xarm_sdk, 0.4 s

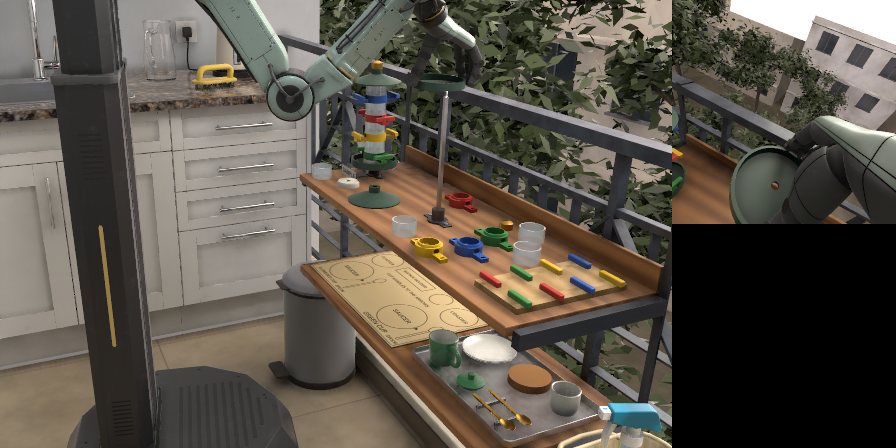R 637 22 312, -4 27 -96, 96 26 4, 115, tips 19 -17 146, 27 123 150, 5 120 150, -16 118 145. Base. Camera 78 -1511 570, 19 91 -36, 98 -20 1
arm.set_servo_cartesian([637.4, 22.2, 312.2, 177.9, -15.6, 105.7])
arm.set_gripper_position(850)
arm.move_thumb(19.1, -17.4, 145.9)
arm.move_index(27.4, 123.1, 149.6)
arm.move_middle(5.2, 120.1, 150.0)
arm.move_ring(-15.8, 117.8, 145.1)
base.move(0.0, 0.0, 0.0)

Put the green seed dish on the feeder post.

arm.set_servo_cartesian([627.2, -37.7, 343.1, 178.1, -16.5, 88.9])
arm.set_gripper_position(775)
arm.move_thumb(20.1, 15.1, 152.3)
arm.move_index(26.5, 107.8, 153.2)
arm.move_middle(5.6, 110.4, 150.4)
arm.move_ring(-15.8, 117.9, 145.1)
